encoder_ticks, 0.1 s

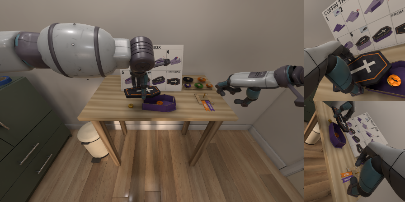R joints 73 86 -29 129 82 -52 -6, 632 -342 141, 30 -7 -95, 68 72 16, 23, tips 24 28 134, 25 88 135, 8 54 93. L joints 137 35 -99 114 61 -93 102, 743 60 109, 1 2 -100, -92 -39 -2, 87, tips 21 -6 154, 30 -115 155, 6 -113 155. Torso joints 304. Base. Head 0 40. Camera 256 0 444, 77 0 -64, 0 -100 0
2873,3022,1722,3517,2978,1461,1980,23,24,28,134,25,88,135,8,54,93,3601,2442,925,3345,2738,994,3208,87,21,-6,154,30,-115,155,6,-113,155,304,0,0,2048,2045,2504

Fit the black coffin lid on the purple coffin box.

2870,3023,1720,3517,2976,1465,1980,23,24,28,134,25,88,135,8,55,92,3583,2397,942,3336,2723,1020,3156,72,22,-18,154,30,-105,156,6,-110,155,307,0,0,2048,2043,2504
